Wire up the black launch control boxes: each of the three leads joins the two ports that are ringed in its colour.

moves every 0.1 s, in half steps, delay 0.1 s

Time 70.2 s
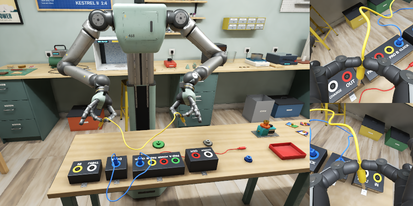C525 R440596409518544412413465465002t500487629i523579645m500507631r477579645e362565521 L525597418470547417414524545000t500511629i523421645m500493631r477421645e599557539

R434522444481516471500 L417524449482490525500
R434528447483514470500r500500499 L418532448482492525500e394560449
R432542448483514470500 L420540449482492525500e390550447
R434554450484512471500 L425548452482494525500e384540447
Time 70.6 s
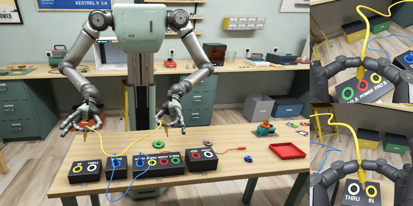C525 R426600396516528405404483479002t500487629i523580645m500507631r477580645e363566523 L507601405468531410408511537000t500511629i523422645m500493630r477422645e579573533

R439570458485510475500 L435566460484494524500e383530451
R453578470488508481500t500505498m500493496r500499501 L449576471487496518500e390518450
R472570485493506487500t500506497m500491495 L467570485491498511500e412510456
R490550495497502494500t500505498i500499500m500492496r500498501 L487550495
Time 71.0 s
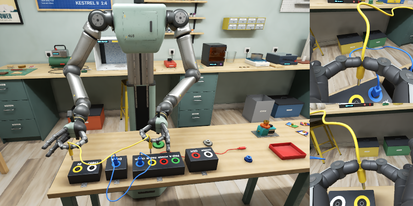C525 R412614385513515402401499487002t500488629i523580645m500507631r477580644e372572521 L492614395468515406405500532000t500511629i523422645m500493630r477422645e556580526

R500528503499502499500t500504498m500494497r500498501 L499528501499500501500
R501508504r500499500
Rr500501500 L504500504
Ri500501499r500502499
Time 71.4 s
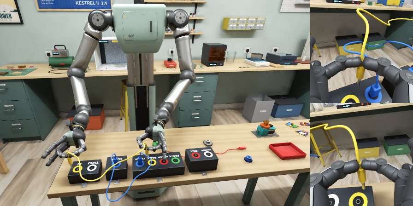C525 R411621385512513402401502489001t500488629i523579645m500507631r477578645e376575520 L490621394468512406405498532000t500511629i523422645m500493630r477422645e550581524

hold
hold
hold
hold
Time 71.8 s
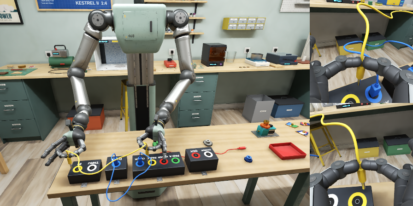C525 R411621384511513402401502489001t500488629i523579644m500507631r477580644e376575520 L490621394468513406405498532000t500511629i523422645m500493630r477422645e551581524

hold
L500500503
hold
R503500506 L504502504
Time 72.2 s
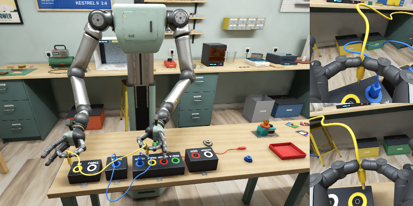C525 R411621384511513402401502489001t500488629i523580644m500507631r477580644e376575520 L490621394468513406405498532000t500511629i523422645m500493630r477422645e551581524

R507506513497500500500 L514512515499498501500
R512514522496500498500 L522520523
R515516527496500498500 L526524528497500503500
R512514524496500498500 L525520523
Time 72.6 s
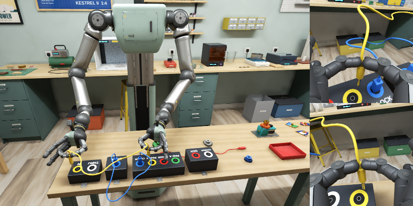C525 R412623386512512401401503489001t500488629i523580644m500507631r477580644e378576521 L492624396469512406405498531000t500511629i523422645m500493630r477422645e551582526

R508508514497500500500 L515514516499500501500
hold
hold
R500500503
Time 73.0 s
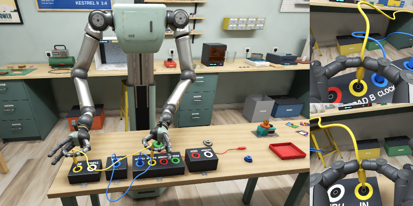C525 R414625389512510401401503489001t500488629i523580644m500507631r477580644e379577523 L495626399468510406405497531000t500511629i523422645m500493630r477422645e552582529

hold
hold
R503500503 L501502504499500501500
R501504501 L501506504
R501510501 L500512503
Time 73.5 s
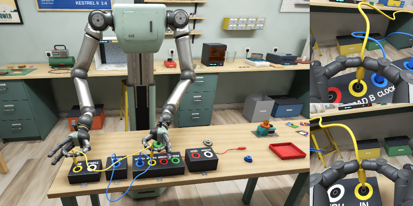C525 R414625389512510401401503489001t500488629i523580644m500507631r477580644e379577523 L495626399468510406405497531000t500511629i523422645m500493630r477422645e552582529

R501514504 L500514503
R501514504e524502470 L501512504
R500512503 L501510504
R500510503 L501510504t500495497i500501500m500509495r500501500
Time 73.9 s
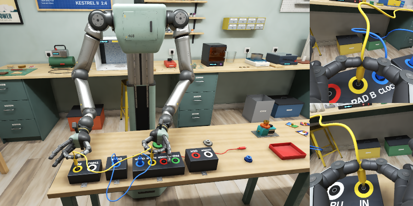C525 R414628389512510401401503488001t500488629i523580644m500507631r477580644e381578522 L495629399468510406405497531000t500511629i523422645m500493630r477422645e550582528

R501508504 L503510503t500497498m500506497
R501504504 Li500499499r500499500
Lt500496498m500507496
Lt500495497i500499500m500508495r500499500
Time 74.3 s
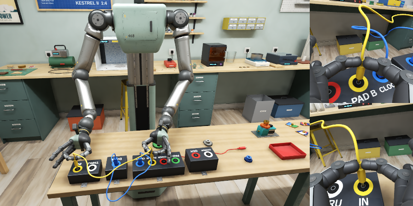C525 R414629389512510401401503489001t500488629i523580644m500507631r477580644e382578521 L495631399468510406405496531001t500511629i523423645m500493631r477423645e549582528

Lt500494497m500509495
Lt500493496m500511493
Ri500501500 Lt500492496i500501500m500512493r500501500
Rt500505498i500500501m500492496
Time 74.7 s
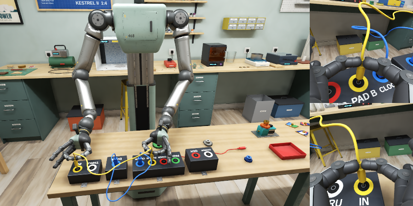C525 R414629389512510401401503489001t500488629i523580644m500507631r477580644e382578521 L495631399468510406405496531000t500511629i523421645m500493630r477422645e549582528

R500504503t500507496i500501500m500489493r500501500 L501506504t500490494i500499499m500516490r500499499
R500512503t500512492i500502499m500482487r500503499 L501514504t500484489i500497499m500524481r500497499
R501520504t500517488i500501499m500474479r500502499 L501522504t500481486i500498499m500528476r500498499
R500526506t500519486i500499500m500472476r500499500 L501526504i500500501
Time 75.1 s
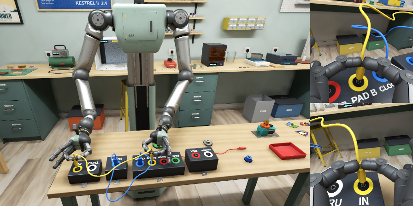C525 R414630389512510401401503489000t500488629i523581644m500506630r477581644e383578521 L495632399468510406405497531000t500510628i523421644m500493630r477421644e548582527

R500530506i500498501m500472476r500497501 L503532509t500483487m500528477r500501501
R501536507i500497501 L505540509501500499500t500485489i500501500m500525480
R501534507r500498501 L503536509t500487491i500499499m500522484r500499500
Rt500519487i500498501r500498501 L503528509t500489493i500497498m500519487r500497498
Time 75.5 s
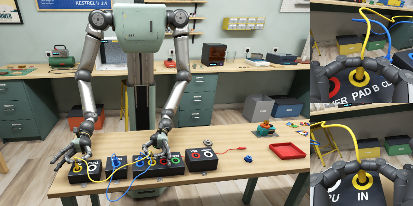C525 R414634389512509401401503489000t500489628i523580644m500506630r477580644e387579519 L495635399468508406405497532000t500510628i523421645m500493631r477420644e544582525

R500522508 L503526509t500491495i500494497m500516490r500495497
R500514506t500517488m500473478 L503518509t500493496i500493496m500512493r500493496
R500506506t500515490i500501500m500476481r500501500 L501508507t500495497i500492496m500509495r500492496
R500504506t500513492i500503499m500479485r500503499 Lt500497498i500492495m500507496r500492495
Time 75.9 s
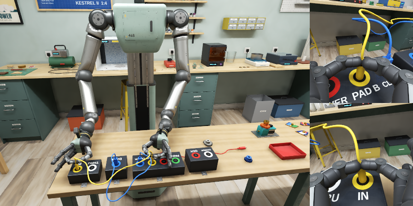C525 R414634389512509401401503489000t500490628i523578645m500506630r477578645e387579519 L495635399468508405405496531000t500510629i523416642m500493631r477416642e544582525

Rt500511494i500505498m500482488r500505498 Li500493496m500507496r500493496
Rt500509495i500506497m500485490r500506497 Li500494496r500494496
Rt500507496i500507496m500488493r500507496
Rt500505497i500507496m500491495r500507496 L500506506
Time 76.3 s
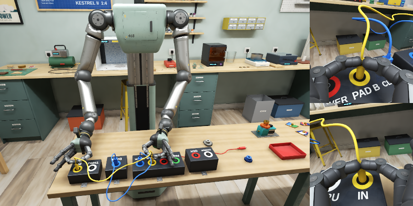C525 R414634389512510401401503489000t500489629i523582643m500506631r477583643e386579520 L495635399468509406405497531000t500511629i523407637m500493631r477407637e545582526

R500500503t500504498i500508495m500494496r500507495 L500500506i500498498r500498498
R499496501i500507495r500507495 L498494504
Rt500504498i500506496m500493496r500506496
R497496503m500492496
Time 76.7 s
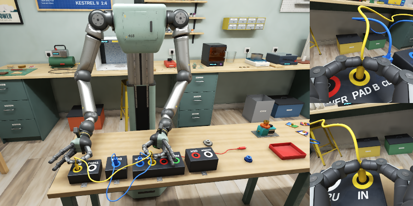C525 R414634389512510401401503489000t500489629i523591638m500507631r477591638e386579520 L495635399468510406405497531000t500511629i523405635m500493631r477405635e546583527

Ri500503498r500503498
hold
hold
Lt500496498
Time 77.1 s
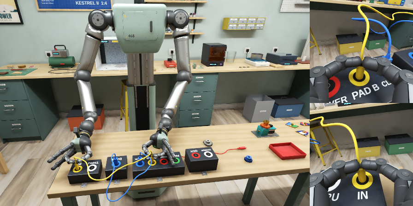C525 R414634389512510401401503489000t500489629i523595635m500506631r477595635e385579521 L495635399468510406405497531000t500511629i523404634m500493631r477404634e546583527

Ri500501499m500494497r500501499
R500500503t500501498i500503498m500498497r500503498 L500500503t500499498i500498499m500503497r500498499
R500502503t500496499i500505496m500506499r500505496 Lt500505500i500495497m500495499r500495497
Rt500493500i500506495m500510499r500506495 Lt500509500i500494495m500490499r500494495
R498500507t500493500m500511500 L503500506t500509501m500490500
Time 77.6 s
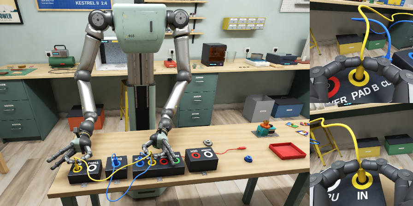C525 R414634389512510401401503489003t500487629i523598633m500508630r477598633e386579520 L495635399468509406405497532002t500511628i523401633m500492631r477402633e546583527

R498494524m500507500 L508496520t500506500i500498498e505496485
R497486538500496500500 L515488533500502500500i500496496m500497500e524496499
R496480539499486501500m500501500 L521480537499510499500t500501500i500496496
R495480532498476504500 L523476533497518500500
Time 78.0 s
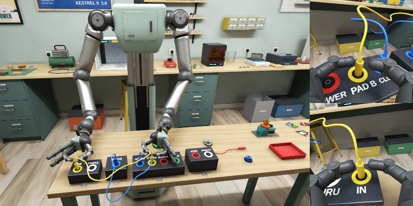C525 R413633393513510401401503488018t500481629i523602629m500517630r477602629e382578524 L496634402468510406405497532019t500519629i523401632m500482631r477398629e550583529

R497484520498468504500e454468472 L525476521499526499500
R496484507498464504500 L527476508499532499500
R497484500500462506500 L534474498500534497500
R500484500501462507500 L540476496502534496500
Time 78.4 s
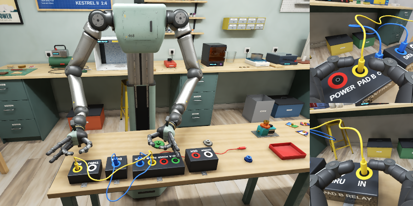C525 R413628397533510406406500467019t500480629i523602629m500518630r477602629e370571524 L500628407452509413412498548019t500519629i523401632m500482630r477398629e565579531

R500480497501462507500 L548476493503534494500
R503482497501462507500 L554478493504534493500
R503482494503464509500 L558478492505532490500
R503484492504464510500 L563480488507530488500
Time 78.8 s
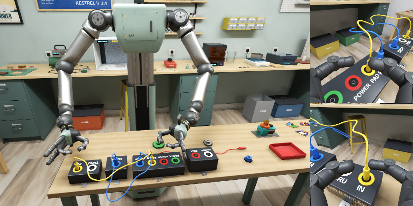C525 R413625397558513419419496441019t500480629i523602629m500518630r477602629e362563516 L510623406432514428427500568019t500519629i523401632m500482630r477398629e579569523

R505482490505464511500 L563480488509530486500
R506482489505464514500 L565480488508530485500
R510484488505466514500 L567482492509528483500
R510484488507468516500 L565484494512526481500
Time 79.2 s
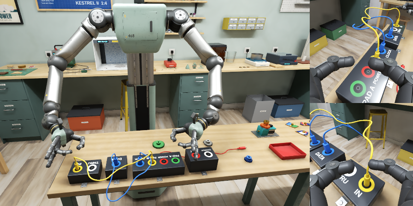C525 R415622394575521438438492422019t500480629i523602629m500518630r477602629e359554505 L523620403420525445444502583019t500519629i523401632m500482630r477398629e587556512

R513482488508468517500 L564484498513524479500
R513482488508468520500 L562484499512522478500
R516484488509468522500 L558486506511520476500e457440414
R517482489509472524500 L552486509512520475500e450440418
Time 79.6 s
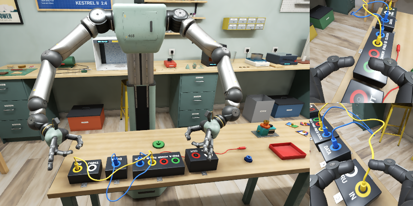C525 R417619391584534458459490409019t500480629i523602629m500518630r477602629e361545491 L538617401417541463460501592019t500519629i523401632m500482630r477398629e589542500

R519480491509474527500 L549488514512518472500e449446425
R521484496510476529500 L546486517511514471500
R521484499509478530500 L539490524511512471500
R522486506507480531500 L533492527511512471500
